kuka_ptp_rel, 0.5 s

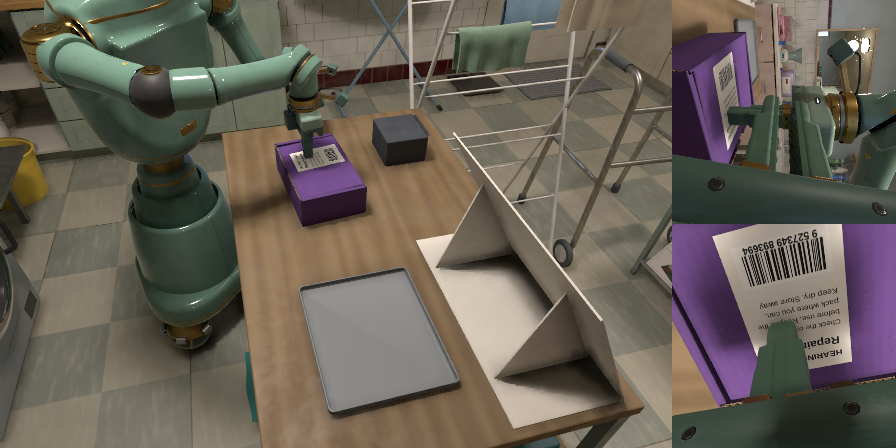R joints 100 7 -92 70 123 -104 45, 560 -6 86, 2 2 -100, 77 -63 0, 0. L joints 14 24 -14 130 53 -43 76, 516 112 155, 78 -63 -4, -13 -23 96, 10. Torso joints 269. Base. Camera 1109 -779 726, -38 63 -68, 86 52 0

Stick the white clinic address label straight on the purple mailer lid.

R: PTP_REL {A1 0.85, A2 -4.37, A3 0.77, A4 -7.17, A5 1.47, A6 -1.70, A7 -2.02}
L: PTP_REL {A1 -0.12, A2 0.21, A3 0.14, A4 0.07, A5 0.19, A6 0.20, A7 -0.08}
